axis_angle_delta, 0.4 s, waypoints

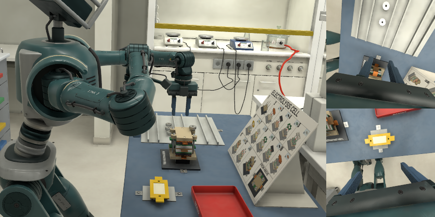R 256 -202 216, -1 0 -100, 0 -100 0, 110. L 474 172 140, -1 0 -100, 100 -5 -1, 42. Base. Camera 128 -1343 619, 17 94 -29, 99 -16 5

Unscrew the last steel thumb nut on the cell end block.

right position: 0.0 0.0 0.0
left position: 1.6 -7.5 1.7; rotation: 0.00 0.00 -1.00 50.9
base: 0.0 0.0 0.0
